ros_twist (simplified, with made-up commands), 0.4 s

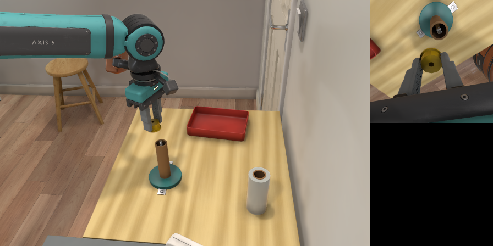R 801 133 162, 0 0 -100, -70 -72 0, 31. Camera 768 -575 669, 13 79 -59, 98 -20 -6

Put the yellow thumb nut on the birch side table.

twist: {linear: {x: -0.020, y: 0.078, z: -0.065}, angular: {x: 0.01, y: -0.01, z: -0.74}}
gripper: {position: 0.019}
